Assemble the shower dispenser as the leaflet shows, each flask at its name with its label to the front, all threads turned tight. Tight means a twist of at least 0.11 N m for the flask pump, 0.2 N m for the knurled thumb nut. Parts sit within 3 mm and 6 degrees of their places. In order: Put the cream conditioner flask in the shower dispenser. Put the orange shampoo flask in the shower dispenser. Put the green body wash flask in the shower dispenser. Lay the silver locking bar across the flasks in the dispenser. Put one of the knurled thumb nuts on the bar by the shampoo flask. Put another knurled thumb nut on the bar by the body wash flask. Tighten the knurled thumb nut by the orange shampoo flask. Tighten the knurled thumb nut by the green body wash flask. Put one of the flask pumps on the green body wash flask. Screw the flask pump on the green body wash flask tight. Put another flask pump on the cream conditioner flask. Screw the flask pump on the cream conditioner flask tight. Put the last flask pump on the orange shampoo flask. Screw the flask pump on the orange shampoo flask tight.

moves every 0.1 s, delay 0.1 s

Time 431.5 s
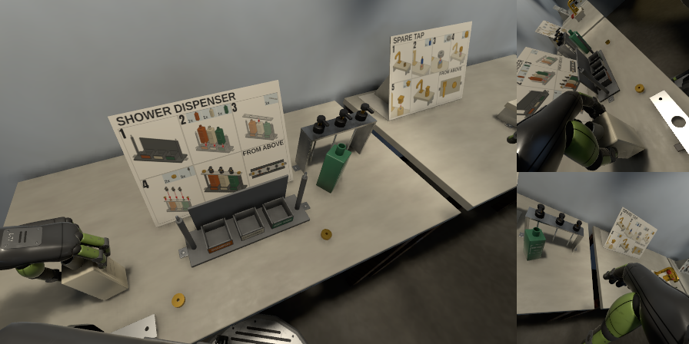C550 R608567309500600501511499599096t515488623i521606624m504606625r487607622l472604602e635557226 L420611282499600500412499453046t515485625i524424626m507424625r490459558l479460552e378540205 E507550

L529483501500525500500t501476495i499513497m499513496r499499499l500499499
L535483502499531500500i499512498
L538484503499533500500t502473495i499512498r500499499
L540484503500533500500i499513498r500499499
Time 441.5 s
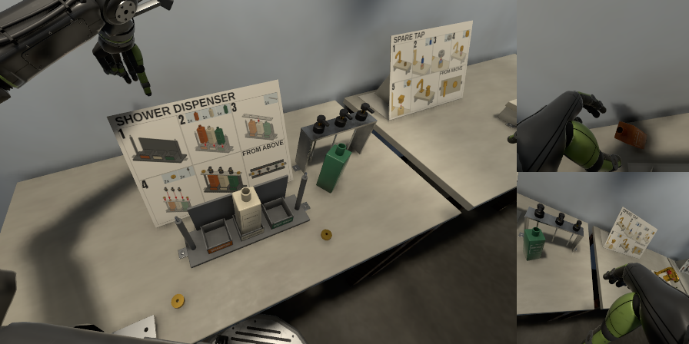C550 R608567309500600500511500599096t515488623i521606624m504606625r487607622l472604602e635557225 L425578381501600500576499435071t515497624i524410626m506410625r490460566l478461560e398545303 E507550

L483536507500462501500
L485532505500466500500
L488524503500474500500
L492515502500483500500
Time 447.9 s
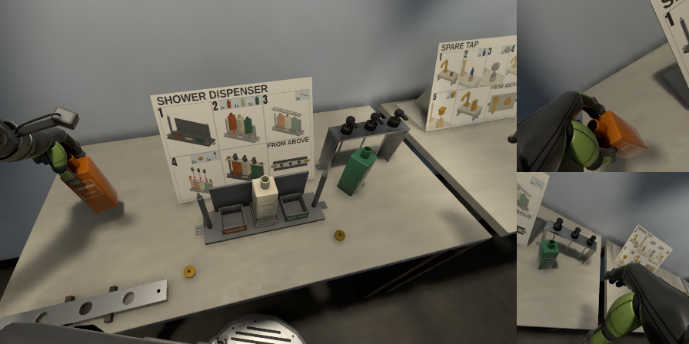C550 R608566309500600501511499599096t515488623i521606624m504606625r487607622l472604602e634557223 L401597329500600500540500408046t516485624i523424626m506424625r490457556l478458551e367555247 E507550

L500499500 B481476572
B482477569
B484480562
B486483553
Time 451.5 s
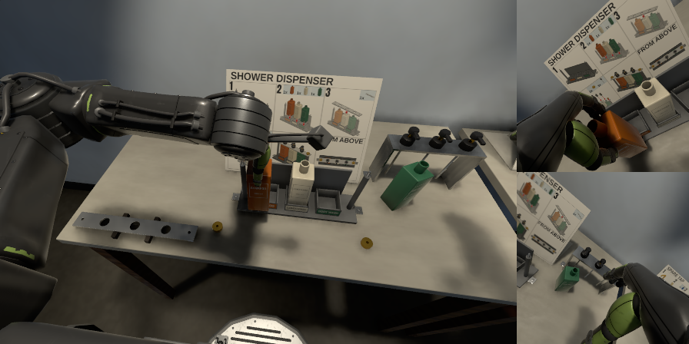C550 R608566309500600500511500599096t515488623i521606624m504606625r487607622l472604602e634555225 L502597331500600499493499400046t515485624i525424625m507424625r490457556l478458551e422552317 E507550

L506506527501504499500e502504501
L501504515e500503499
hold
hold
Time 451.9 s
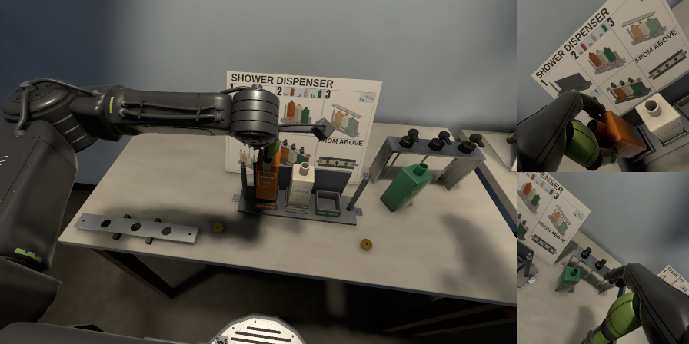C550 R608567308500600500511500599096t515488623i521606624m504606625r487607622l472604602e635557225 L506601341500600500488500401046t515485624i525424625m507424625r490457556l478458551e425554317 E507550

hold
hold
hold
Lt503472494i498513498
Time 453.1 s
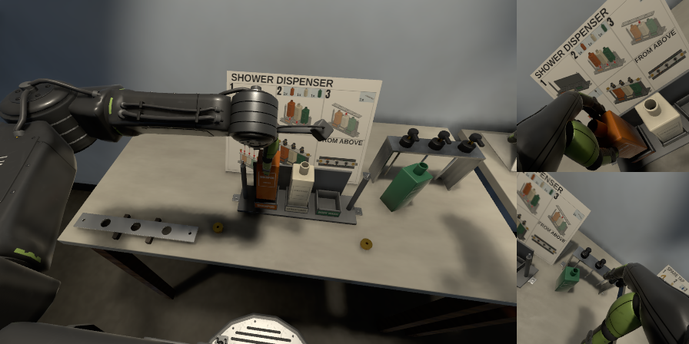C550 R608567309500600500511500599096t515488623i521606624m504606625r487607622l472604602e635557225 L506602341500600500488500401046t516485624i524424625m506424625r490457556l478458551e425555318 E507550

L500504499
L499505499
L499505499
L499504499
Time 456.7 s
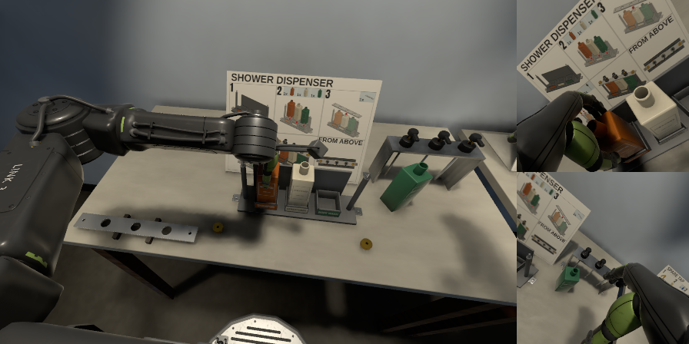C550 R608567309500600500511500599096t515488623i521606624m504606625r487607622l472604602e635557225 L506611341500600500488500401064t515493625i524414626m507414626r490459564l478460558e425561317 E507550

hold
hold
L499498499l500501501
hold
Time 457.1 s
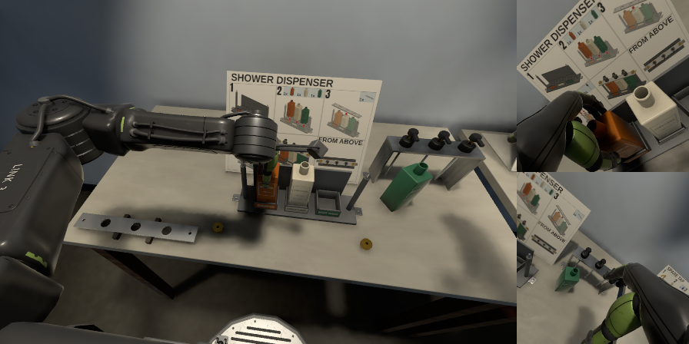C550 R608567309500600500511500599096t515488623i521606624m504606625r487607622l472604602e635557225 L506611341500600500488500401064t515493625i524414626m507414626r490459566l479460559e425561317 E507550

hold
hold
hold
Ri501500500r500487501l500497502
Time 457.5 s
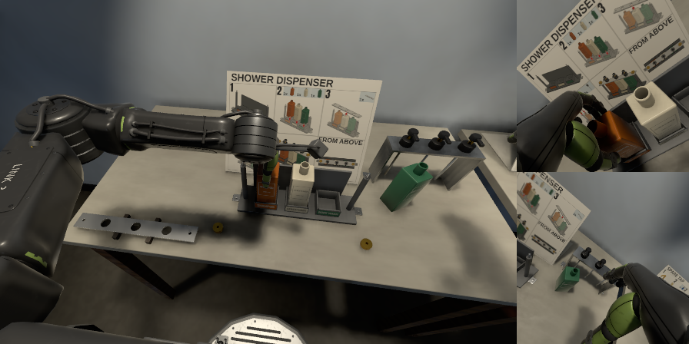C550 R608567309500600500511500599096t515488623i521606624m504606625r487607622l472604602e635557225 L506611341500600500488500401064t515493625i524414626m507414626r490459566l479461560e425561317 E507550

Ri502500500m501500500r500460494l502476507
Ri502500500m502500500r502440468l506444494
Rm502500500r503451451l507440465
Rr503477455l504464454
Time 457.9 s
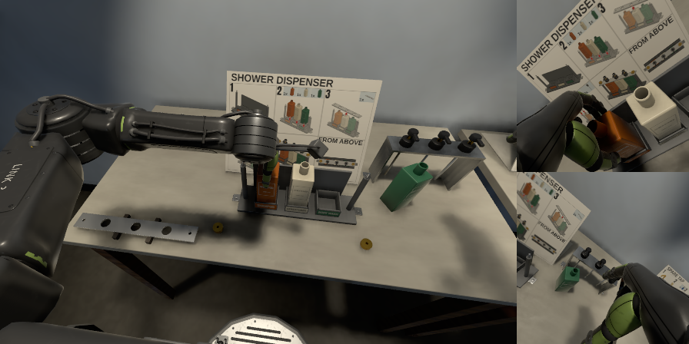C550 R608567309500600500511500599096t515488623i523605624m505606625r488551602l476559604e635557225 L506611341500600500488500401064t515493625i524414626m507414626r490459566l479461560e425561317 E507550

Rl501492468
Rl500501486
Rr500500497
hold
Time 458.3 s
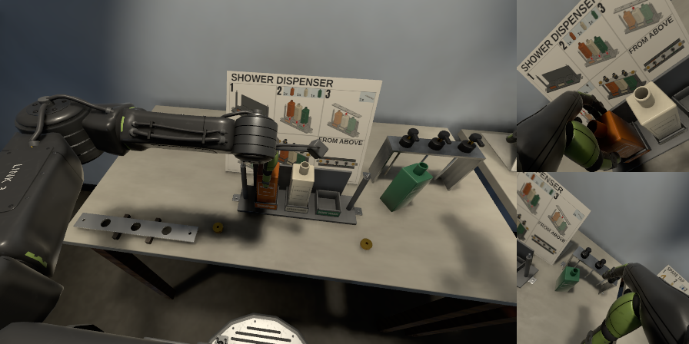C550 R608567309500600500511500599096t515488623i523606624m506606625r490540568l478539562e635557225 L506611341500600500488500401064t515493625i524414626m507414626r490459566l479461560e425561317 E507550

R499499499500501501500
R499501500
R498502501500502502500
R498503501499503504500e500504504
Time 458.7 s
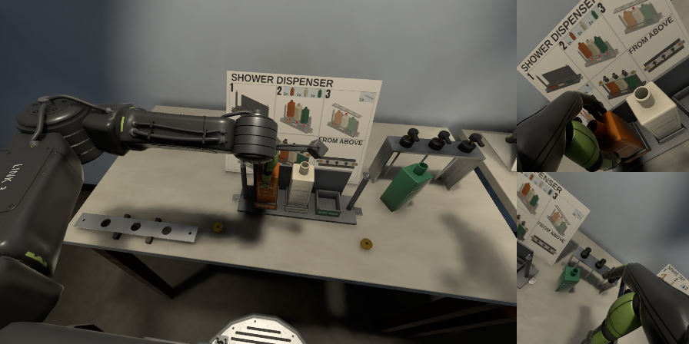C550 R608567309499600500512500599096t515488623i523606624m506606625r490540566l478539560e635557225 L506611341500600500488500401064t515493625i524414626m507414626r490459566l479461560e425561317 E507550

R498504502499503505500
R498505503499504505500e500507505
R497506504499505506500e500508505
R495506505499505507500e500510506
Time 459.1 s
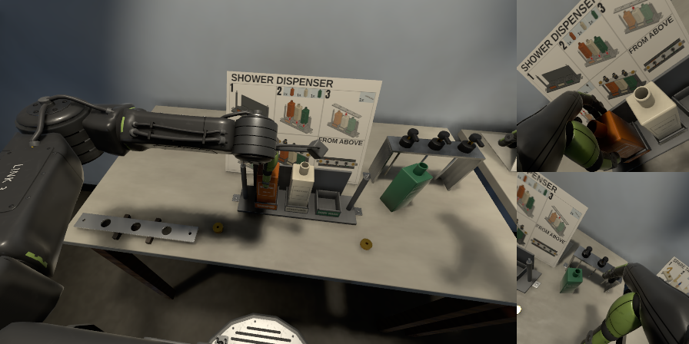C550 R607570310491600499517503598096t515488623i523606624m506606625r490540566l478539560e635559227 L506611341500600500488500401064t515493625i524414626m507414626r490459566l479461560e425561317 E507550

R494507506498505507500e500509508
R493507508498505507500e499507512
R491508510498505508500e499508512
R489508511498505508500e498507515
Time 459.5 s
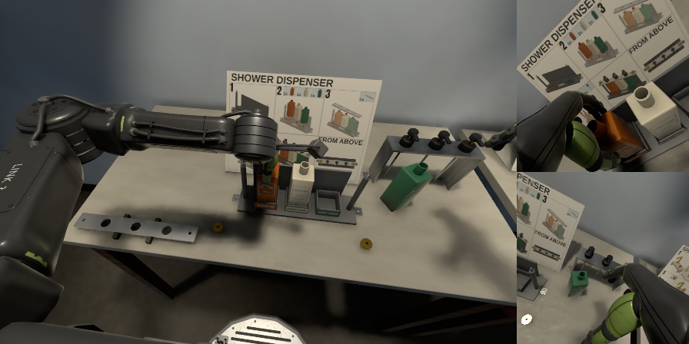C550 R604573314479598497524508597096t515488623i523606624m506606625r490540566l478539560e634563230 L506611341500600500488500401064t515493625i524414626m507414626r490459566l479461560e425561317 E507550

R487508512497505508500e498507517
R485506513497505507500e498504518
R484506514496505506500e498502519
R482505514496505505500e497500522
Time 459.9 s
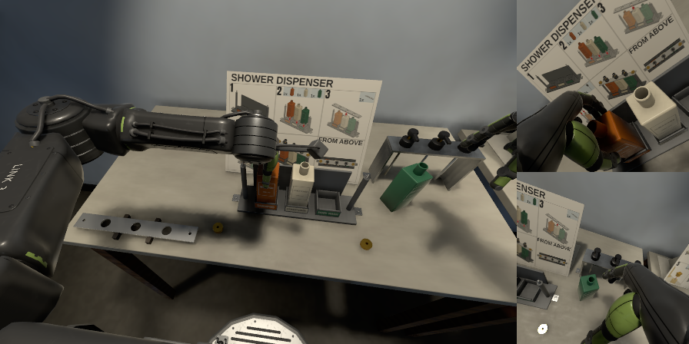C550 R598577319468594494530516594096t515488623i523606624m506606625r490540566l478539560e634566237 L506611341500600500488500401064t515493625i524414626m507414626r490459566l479461560e425561317 E507550

R481504515496505504500e497498522
R481502515496505503500e496495523
R481501515496506502500e496491522
R481500515496506501500e495488523
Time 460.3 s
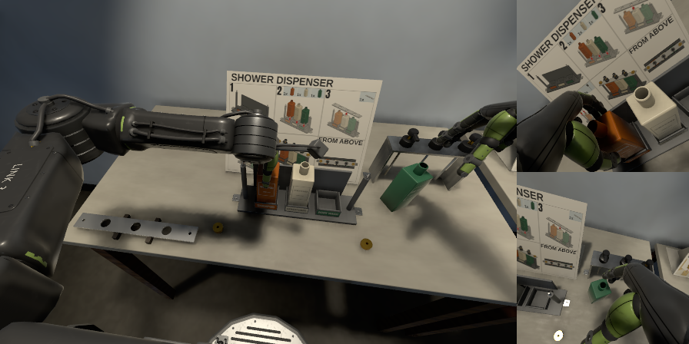C550 R591579326462592490536525590096t515488623i523606624m506606625r490540566l478539560e632565247 L506611341500600500488500401064t515493625i524414626m507414626r490459566l479461560e425561317 E507550

R482499514496506499500e495486522
R484498513496506497500e494483522
R487498512496507496500e494480521
R489498510496508495500e493478518 Le500501500
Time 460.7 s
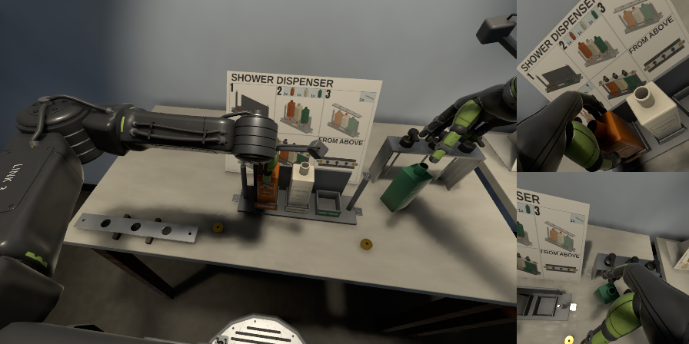C550 R584579332462592488545530584096t515488623i523606624m506606625r490540566l478539560e630558257 L506611340500600500488500401064t515493625i524414626m507414626r490459566l479461560e425561317 E507550

R492497508497508493500e493477515
R496496507498508492500e492477514
R499494507498509492500e492474511
R502493506499510492500e491474510
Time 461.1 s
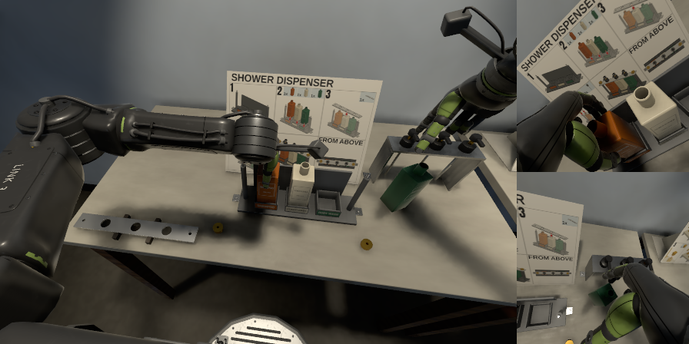C550 R582578336470595487558528576096t515488623i523606624m506606625r490540566l478539560e627548264 L506611340500600500488500401064t515493625i524414626m507414626r490459566l479461560e425561317 E507550

R506491505500510491500e492476507
R509491503500510490500e492476505
R510489503501511491500e492475503
R512489502502511492500e492476501
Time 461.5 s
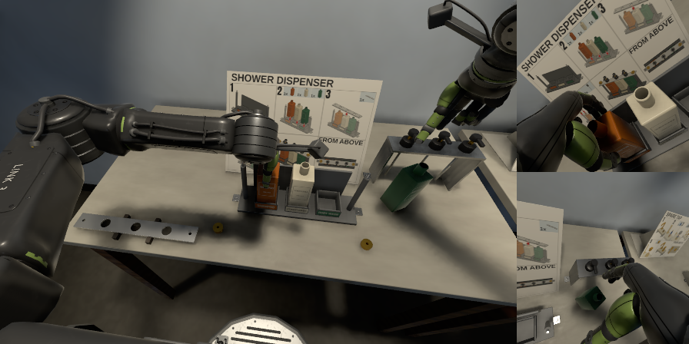C550 R585575339481598491573520566096t515488623i523606624m506606625r490540566l478539560e623537266 L506611340500600500488500401064t515493625i524414626m507414626r490459566l479461560e425561317 E507550

R513488501502510492500e492478500
R513488500502509492500e492480499
R512488499502508493500e493483499
R512488499502507494500e494485498
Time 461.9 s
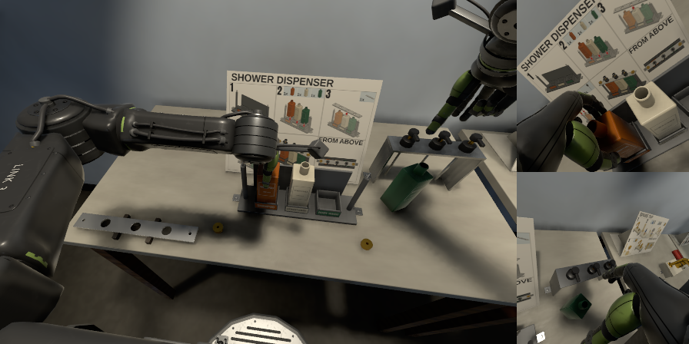C550 R592571340492600496583509554096t515488623i523606624m506606625r490540566l478539560e620527266 L506611340500600500488500401064t515493625i524414626m507414626r490459566l479461560e425561317 E507550

R510489499502507494500e495487498 L499499499
R508491498502506495500e496490499
R506493498501504497500e497492499
R504495499501502498500e497495500
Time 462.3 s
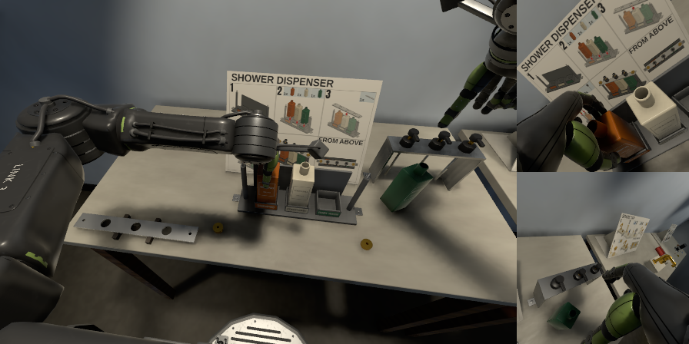C550 R597567340499600499589501546096t515488623i523606624m506606625r490540566l478539560e618522265 L506611340500600500488500401064t515493625i524414626m507414626r490459566l479461560e425561317 E507550

R501497499
hold
hold
hold
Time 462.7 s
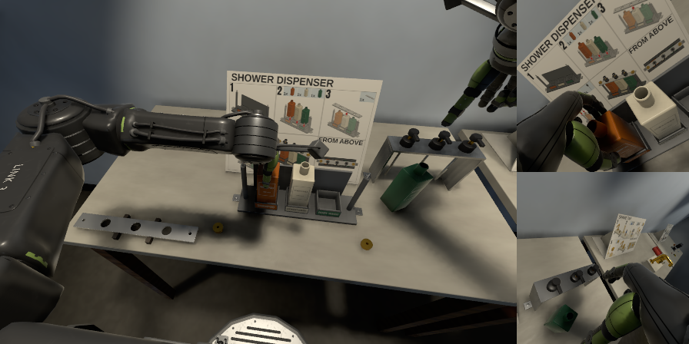C550 R598566340500600500589500545096t515488623i523606624m506606625r490540566l478539560e618520264 L506611340500600500488500401064t515493625i524414626m507414626r490459566l479461560e425561317 E507550

hold
hold
R498498498
R497497498
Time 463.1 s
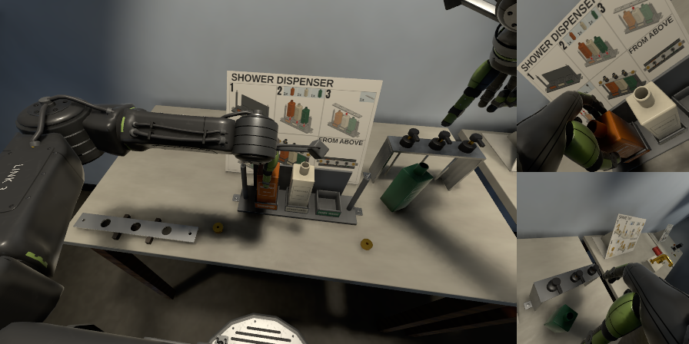C550 R598566340500600500589500545096t515488623i523606624m506606625r490540566l478539560e618520264 L506611340500600500488500401064t515493625i524414626m507414626r490459566l479461560e425561317 E507550

hold
hold
hold
R499509499t500508501i500489501m500492500 L499487499
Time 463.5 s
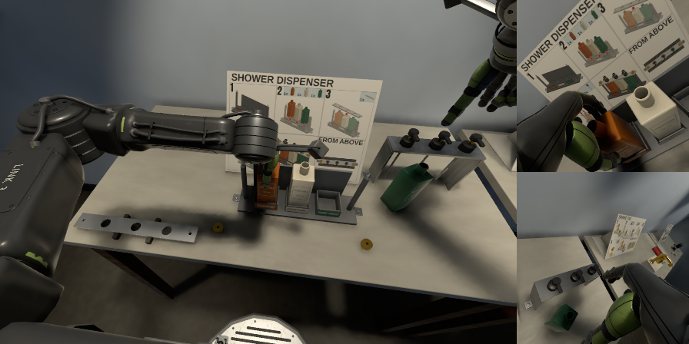C550 R598566340500600500589500545096t515488623i523606624m506606625r490540566l478539560e617520264 L506611340500600500488500401064t515493625i524414626m507414626r490459566l479461560e425561317 E507550

R499520499t500512501i500485501m500488500 L499475499
R500532498500501500500t500513501m500488500 L498471499
R500541498t500505500m500495500e503513506 L495472499
R499544499t500504500m500495500e502513507 L484476499
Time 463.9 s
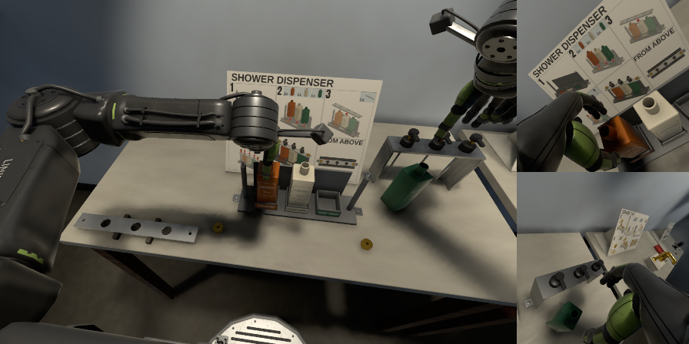C550 R598577340500600500590500544077t515501624i523591625m506594625r490540566l478539560e619524265 L506601340500600500488500401064t515493625i524414626m507414626r490459566l479461560e425557317 E507550

R498542499t500505500i500497500m500498500r500500499l500501499 L470480499500501500500
R498533498t500502500i501500500m500497500 L456480499500502500500e458488483
R498523498 L446478499500503500500
R499510499i500501500 L442476498500503500500
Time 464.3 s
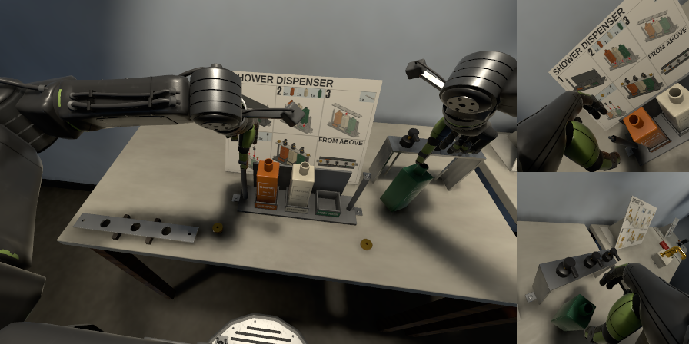C550 R597594340500600500590500544071t515504624i524590625m506591625r490540566l478539559e620529267 L491592340500600500486500401064t515493625i524414626m507414626r490459566l479461560e413552313 E507550

R499502499 L441477498499503500500
Rr500500501 L442478498499503500500
L441478499500504501500
L441478499500504501500
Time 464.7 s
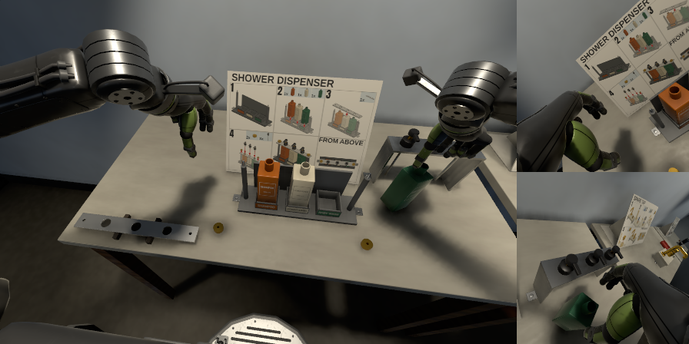C550 R598596340500600500590500544072t515503624i523590625m506590625r490540566l478539559e620531268 L466583340500600500481500402064t515493625i524414626m507414626r490459566l479461560e390550297 E507550

L441479497500503500500
L441480494500503500500
L441482492500503500500
L443484491500503500500
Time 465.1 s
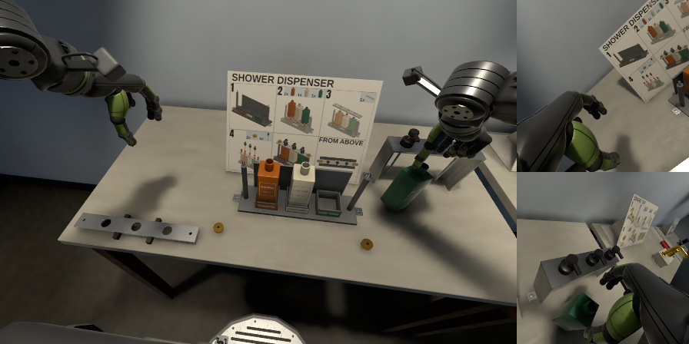C550 R598596340500600500590500544072t515503624i523590625m506590625r490540566l478539559e621531268 L440574338500600500476501403064t515493625i524414626m507414626r490459566l479461560e375551275 E507550

L449487491500503500500
L461490493499503501500
L473493495
L487496497
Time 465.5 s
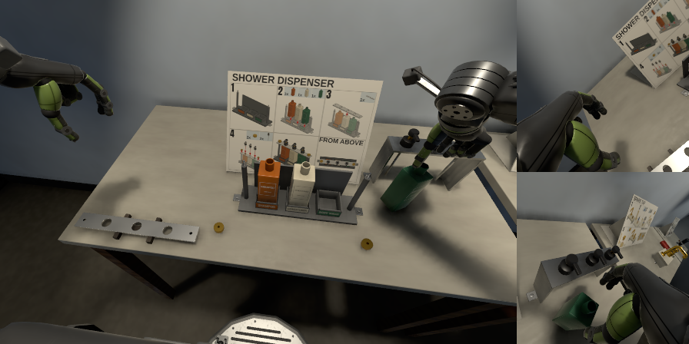C550 R598596340500600500590500544072t515503624i523590625m506590625r490540566l478539559e621531269 L419569335500600500472500404064t515493625i524414626m507414626r490459566l479461560e370552258 E507550

L497498498500500500500
hold
hold
hold
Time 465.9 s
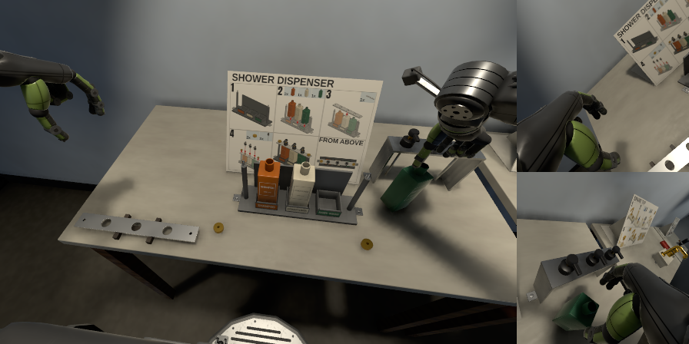C550 R598596340500600500590500544072t515503624i523590625m506590625r490540566l478539559e620531269 L417569335500600500471500404064t515493625i524414626m507414626r490459566l479461560e369552256 E507550

hold
R502499499 L501499499
L502499499
hold
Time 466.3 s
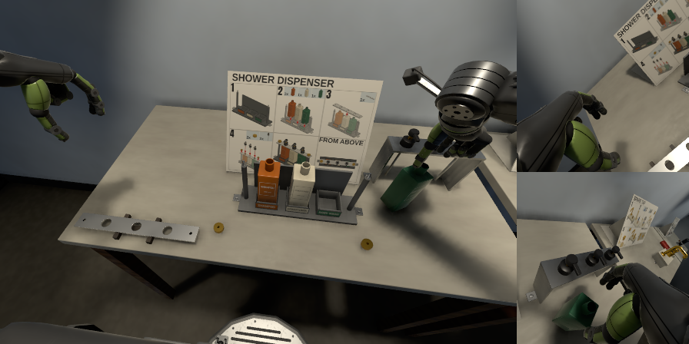C550 R598596340500600500590500544072t515503624i523590625m506590625r490540566l478539559e621531269 L417569335500600500471500404064t515493625i524414626m507414626r490459566l479461560e369552256 E507550

hold
hold
R500509499500505499500
R499519499500509499500
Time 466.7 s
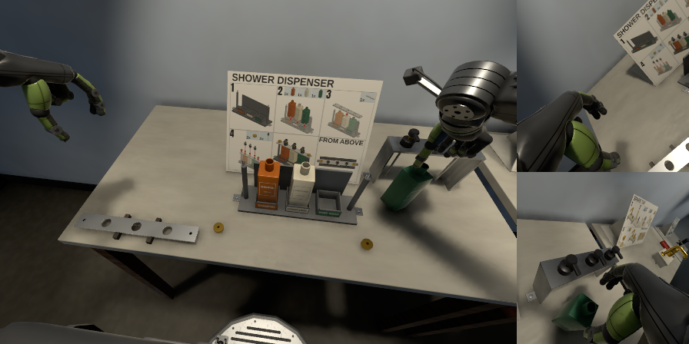C550 R598596340500600500590500543072t515503624i523590625m506590625r490540566l478539559e621531268 L418569335500600500471500404064t515493625i524414626m507414626r490459566l479461560e369552256 E507550

R499526499500506500500e498515511
R500529499500503500500e501519508
R501528498
R500522498
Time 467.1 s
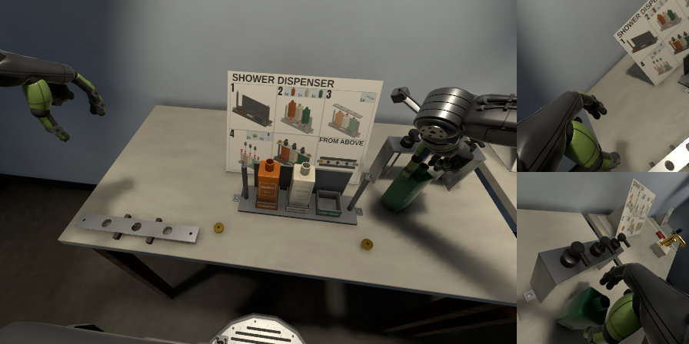C550 R598608340501600499594500535072t515503624i523590625m506590625r490540566l478539559e620537273 L418569335500600500471500404064t515493625i524414626m507414626r490459566l479461560e369552256 E507550

R500512498
R500503499
hold
hold
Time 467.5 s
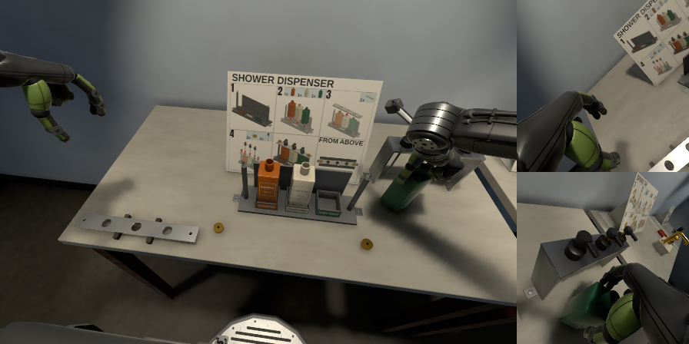C550 R598613340501600500594500535072t515503624i523590625m506590625r490540566l478539559e619540275 L418569335500600500471500404064t515493625i524414626m507414626r490459566l479461560e369552256 E507550

Rt500506500i500494500m500494500
Rt500512500i500488500m500488500
Rt500512500i500488500m500488500
Rt500511500i500488500m500488500
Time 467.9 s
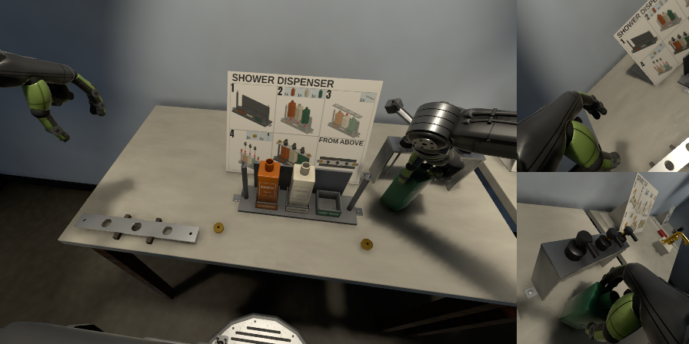C550 R598613340501600500594500535055t515511624i523582625m506582625r490540566l478539559e619540275 L418569335500600500471500404064t515493625i524414626m507414626r490459566l479461560e369552256 E507550

Rt500508500i500495500m500495500
Rt500505500i500498500m500498499r500500499
Rt501518497i499493499m500493497r500500497l501500498
Rt502530493i499487498m500487496
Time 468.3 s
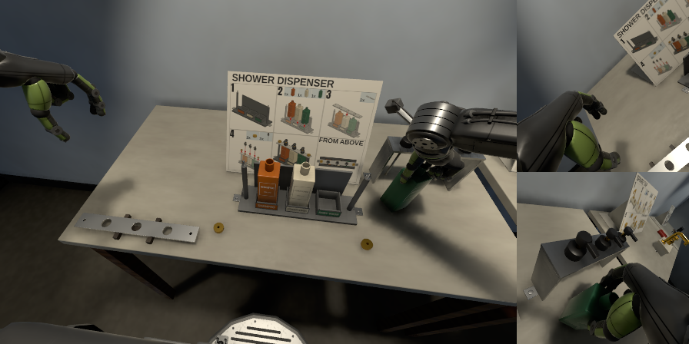C550 R598613340501600500594500535048t515514625i524577626m506578626r490540566l478540559e619540275 L418569335500600500471500404064t515493625i524414626m507414626r490459566l479461560e369552256 E507550

Rt503532492i499485497m500485496r500500497l501500497
Rt503533491i499481496m499481495r500500497
Ri498481496m499481495r500500497l500500498
Rr500500497l500500498
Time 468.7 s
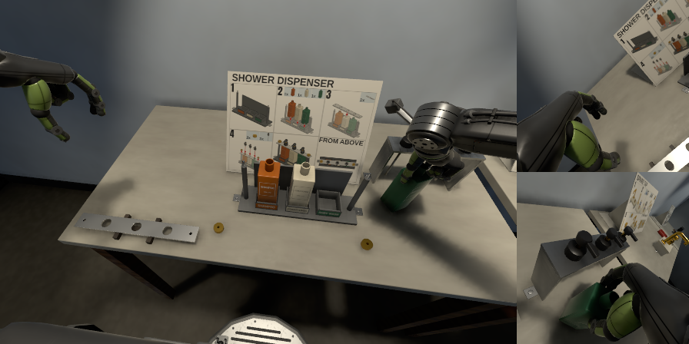C550 R598613340501600500594500535046t515516625i524577625m506577625r490540562l479540556e619540275 L418569335500600500471500404064t515493625i524414626m507414626r490459566l479461560e369552256 E507550

Rt502532491i498483496m500483495r500500497l500500498
R501497499t502530493i499484497m500484496l500501498
R500490499t502529493i499485497m500485496r500501498l500501498
R499483497t502528493m499486496l500501498
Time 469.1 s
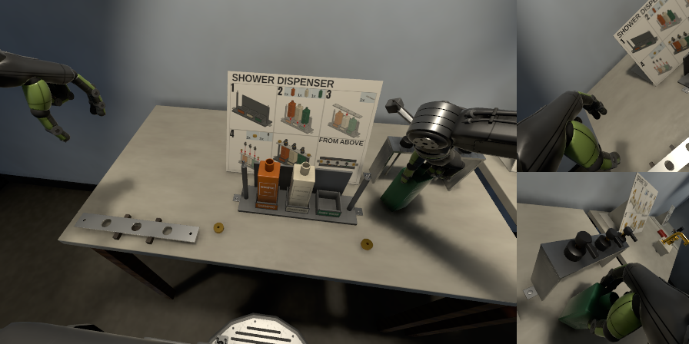C550 R598612340501600500594500535046t515515625i524576625m506577625r491540559l479540553e619540274 L418569335500600500471500404064t515493625i524414626m507414626r490459566l479461560e369552256 E507550

R495480489t502527494i499486498r499501498
R489481479t502526494m500487496r499501499l500501499
R480481470t502525495i499487498l500501499e504491490
R473482465r500502499e500488494
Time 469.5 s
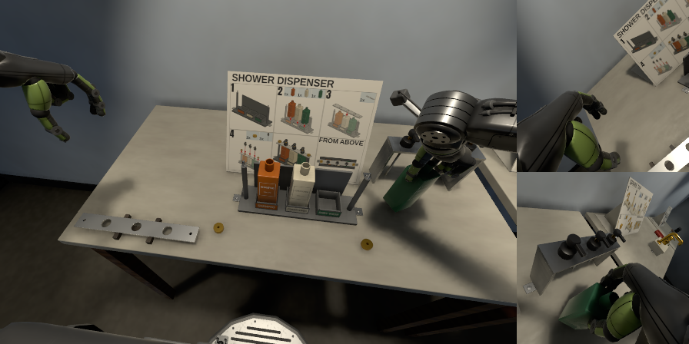C550 R594604334501600500594499535046t515515625i524576626m507577625r490541557l478541552e621537271 L418569335500600500471500404064t515493625i524414626m507414626r490459566l479461560e369552256 E507550

R467484465m499487497e497489500
R462485469500500501500t501524495e490488508
R457486474500501501500t501525495e482485518
R455486480499504500500t502526494e473482527
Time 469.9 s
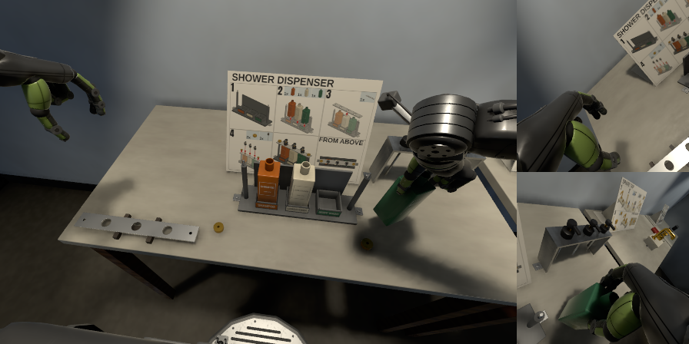C550 R579597320500600501594499535046t515515625i524576626m506577626r490542556l478542551e619532271 L418568335500600500471500404064t515493625i524414626m507414626r490459566l479461560e369552257 E507550

R452488488499510500500e458472533
R451491496500515501500e445466533
R455496509500517501500t502527494i498486497m500486496e442471530
R463501522500517500500e446484527
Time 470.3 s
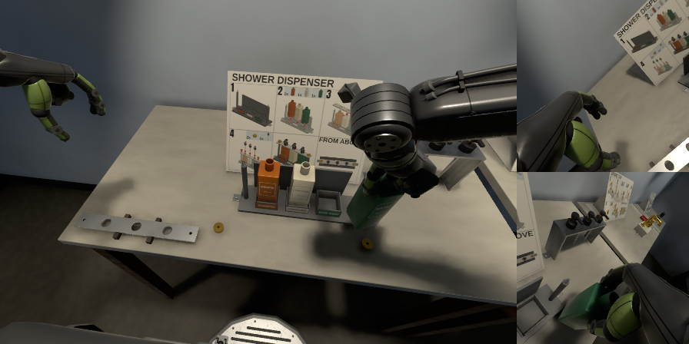C550 R559593316500600501598499520046t516515624i524576626m506577626r490542556l478542551e602520283 L418569335500600500471500404064t515493625i524414626m507414626r490459566l479461560e369552256 E507550

R476508533500517500500e458501525
R488512537500516501500e470514523
R496512532500513501500t502528493m499486496e481515517
R501509523501509501500
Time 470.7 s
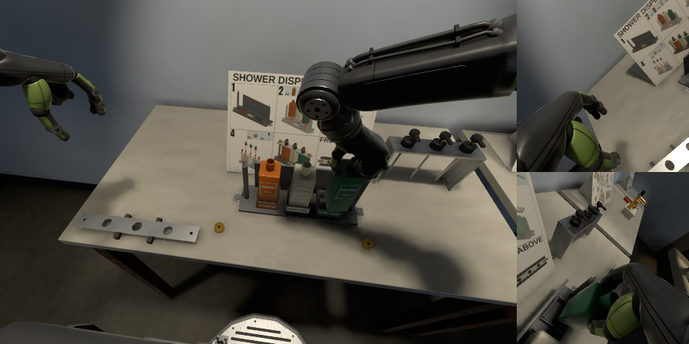C550 R549597330501600500600499494046t516515624i524576626m507577626r490542556l478542551e584519294 L418569335500600500471500404064t515493625i524414626m507414626r490459566l479461560e370552256 E507550

R502504511501505500500 L501498498
hold
hold
hold
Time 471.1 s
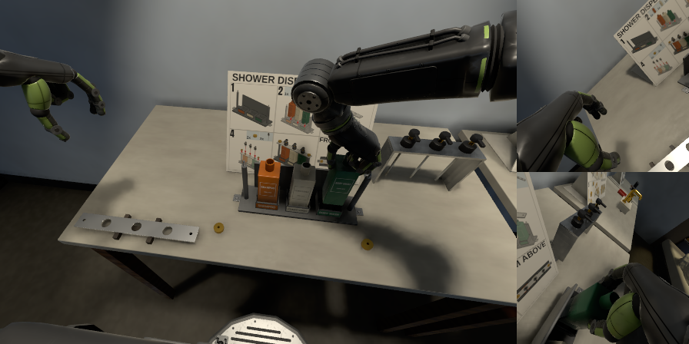C550 R549599335501600500599499488046t516515624i523577626m506577626r490542556l478542551e580523297 L418568334500600500471500404064t515493625i524414626m507414626r490459566l479461560e370552256 E507550

hold
R500501499
R498503498
R498504497
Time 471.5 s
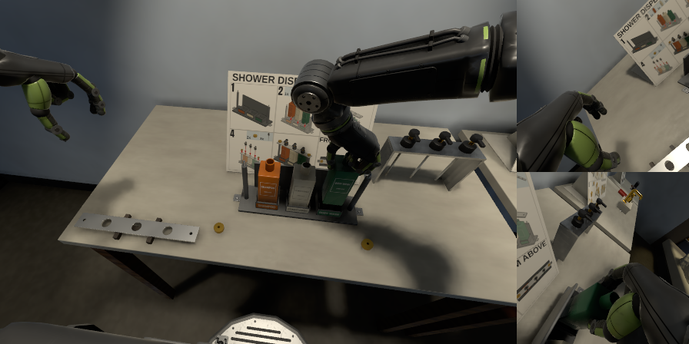C550 R549600335500600500599500488046t516515624i523577626m506577626r490542556l478542551e580523297 L418568335500600500471500404064t515493625i524414626m507414626r490459566l479461560e370552256 E507550

R500504498
R501504498
R501505498
R501505499
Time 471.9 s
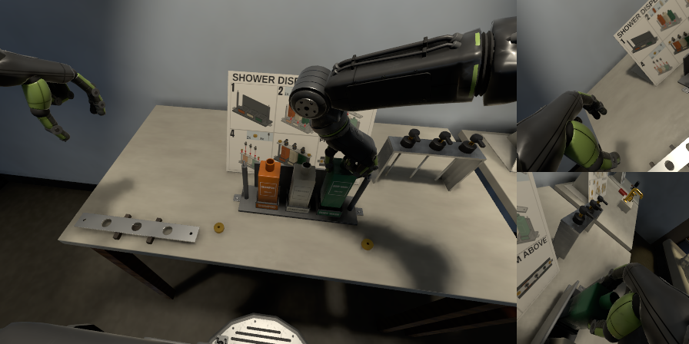C550 R549602334500600500599500488046t516515624i523577626m506577626r490542556l478542551e580524298 L418569335500600500471500404064t515493625i524414626m507414626r490459566l479461560e370552256 E507550

R501505499
R501504499
R501504499
R501504499
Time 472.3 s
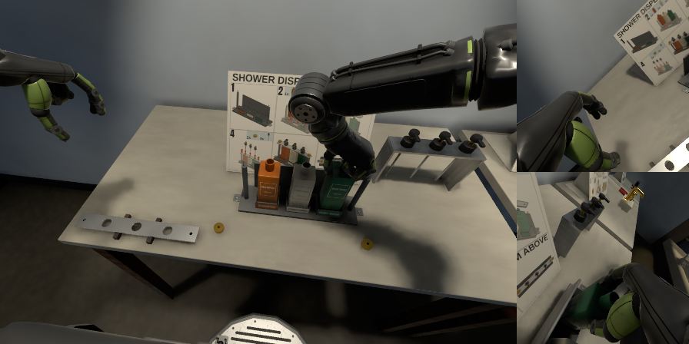C550 R549605334501600500599499488046t516515624i523577626m506577626r490542556l478542551e580525299 L418569335500600500471500404064t515493625i524414626m507414626r490459566l479461560e370552256 E507550

R501505499
R501505499
R501505498t501527494
R501504498
